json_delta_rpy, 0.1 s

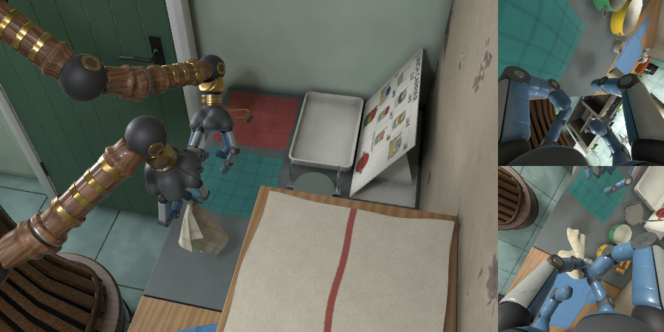R 692 -25 1124, 11 24 -96, 95 -31 3, 0, tips 0 -3 174, 34 0 132, 1 14 178, -34 0 132. L 687 217 950, 5 -69 -72, 91 -26 31, 62, tips 0 39 177, 34 0 132, 0 -42 179, -34 0 132. Base. Camera 999 -806 2155, -13 65 -75, 99 13 -6

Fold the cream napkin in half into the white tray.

{"right": {"position": {"x": 1.0, "y": 1.2, "z": 3.5}, "rotation": {"roll": 0.0, "pitch": -0.1, "yaw": -1.1}}, "left": {"position": {"x": -2.9, "y": 1.0, "z": 1.4}, "rotation": {"roll": 0.1, "pitch": -1.9, "yaw": -1.0}}}
